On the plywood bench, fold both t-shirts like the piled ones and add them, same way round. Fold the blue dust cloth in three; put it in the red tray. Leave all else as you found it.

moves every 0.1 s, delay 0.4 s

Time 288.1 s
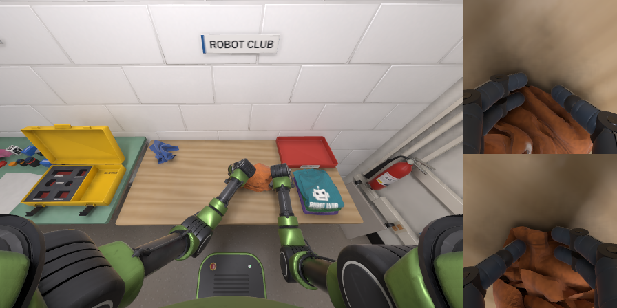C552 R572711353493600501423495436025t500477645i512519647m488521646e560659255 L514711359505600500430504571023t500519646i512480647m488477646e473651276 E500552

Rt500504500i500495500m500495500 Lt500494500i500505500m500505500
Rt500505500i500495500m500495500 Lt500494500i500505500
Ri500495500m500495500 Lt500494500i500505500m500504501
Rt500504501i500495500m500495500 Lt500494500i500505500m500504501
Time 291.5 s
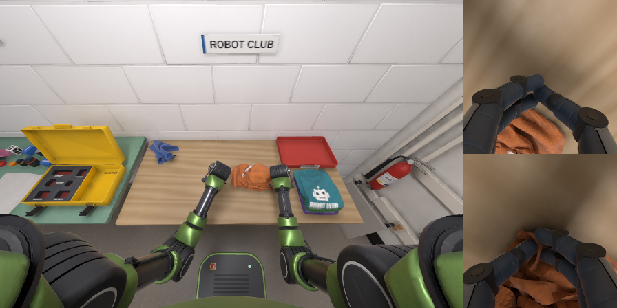C552 R571711352493600500423495436000t500490645i512503647m488505647e561659254 L489701354508600504448501586000t500502644i512496647m488492645e457658260 E500552

hold
hold
hold
hold
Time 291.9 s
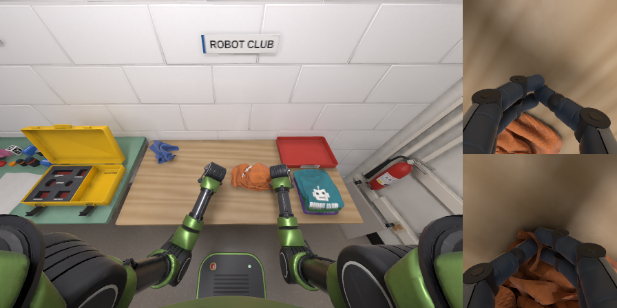C552 R571711352493600500423495436000t500490645i512503647m488505647e561659254 L485701354508600505450500587000t500503644i512496646m488492645e456659257 E500552

L499501499
Lt500500499
hold
L500499500
Li500501500
hold
L501499500500501500500
L503495503501503500500t500507502i500494501m500495501
L507490508501507500500t500519502i500481501m500486501
L513483515502511501500t500525501i500478500m500480501
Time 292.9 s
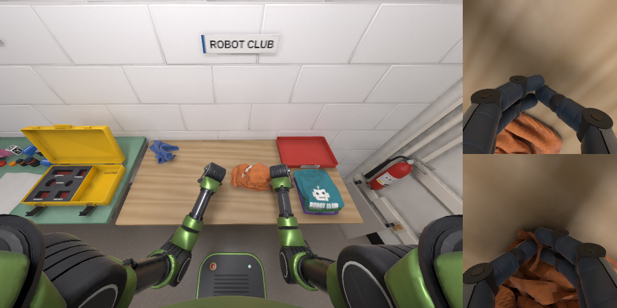C552 R571711352493600500423495436000t500490645i512503647m488505647e561659254 L485701354508600505450500587000t500504644i512496646m488491645e456659257 E500552

L518479520502515502500t500521500i500478500
L522479524503517502500i500487500m500490500
L525482525503519502500i500493500
L527487527502519502500
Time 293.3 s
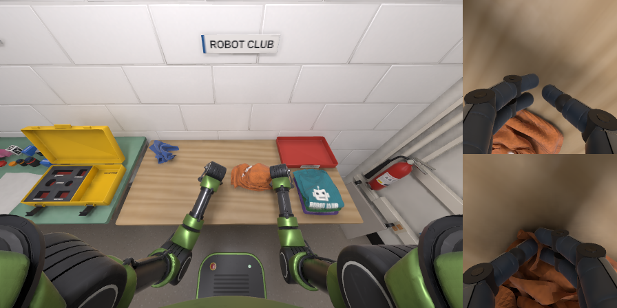C552 R571711352493600500423495436000t500490645i512503647m488505647e561659254 L487699356508599505454499589013t500515645i512486647m488483646e456659258 E500552

L529492527502520502500
L530497527501519501500t500499500
L531500527500519501500i500501500
L532502526500518501500
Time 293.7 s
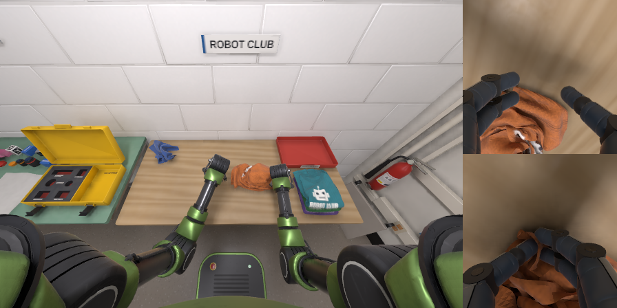C552 R571711352493600500423495436000t500490645i512503647m488505647e561659254 L494693363507600507472496596044t500531645i512470647m488470647e460657265 E500552

L531504524499517502500
L527505519499514501500
L520505514499510501500
L512503508500506500500
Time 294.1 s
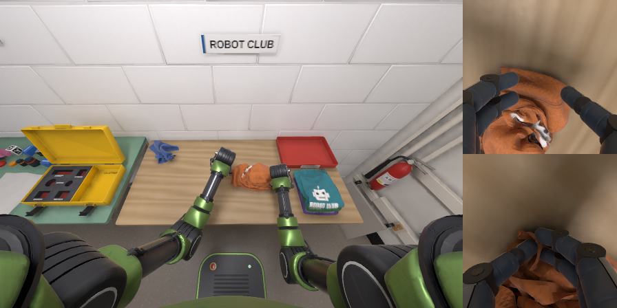C552 R571711352493600500423495436000t500490645i512503647m488505647e560659254 L504692372506600505494495600044t500531645i512470647m488470647e464654274 E500552

hold
hold
L500499500
hold
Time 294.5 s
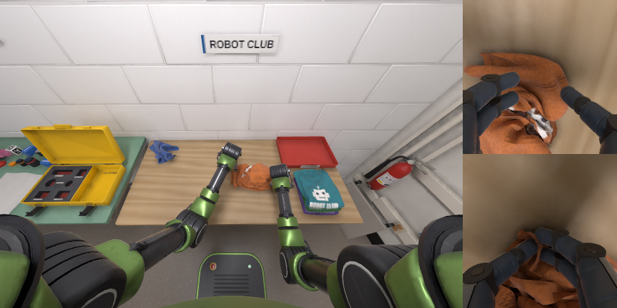C552 R571711352493600500423495436000t500490645i512503647m488505647e560659254 L513694378505600503509496599044t500531645i512470647m488470647e469650282 E500552

hold
L499504500500501500500
L499508499
L499514499499502501500
L500518498499502501500
L500521498499503501500
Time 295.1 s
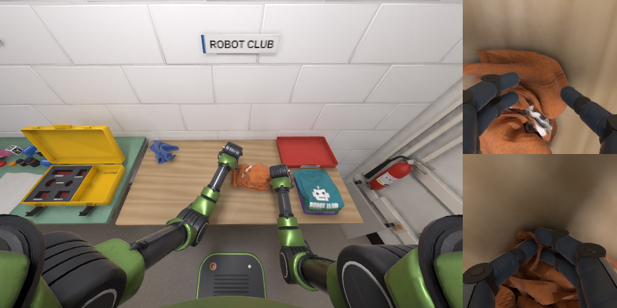C552 R571711352493600500423495436000t500490645i512503647m488505647e560659254 L514694379505600503511496599044t500531645i512470647m488470647e470649283 E500552

L500522498499503500500
L499522498499503500500
L499522498499503500500
L499518499499503501500
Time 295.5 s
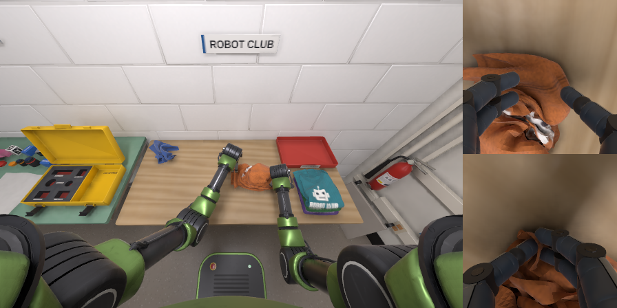C552 R571711352493600500423495436000t500490645i512503647m488505647e560659254 L513698379505600502513497599044t500531645i512470647m488470647e470649283 E500552

L500514499
hold
hold
hold
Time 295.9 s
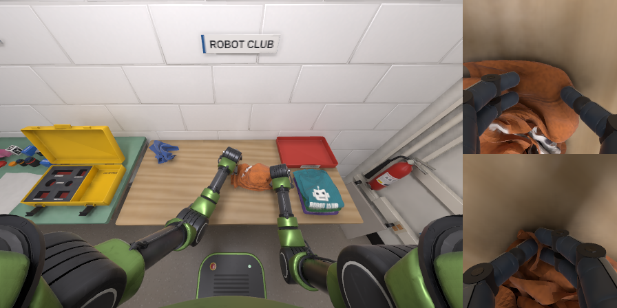C552 R571711352493600500423495436000t500490645i512503647m488505647e560659254 L513706378504600501517499599044t500531645i512470647m488470647e470649283 E500552

L499500499
hold
hold
hold
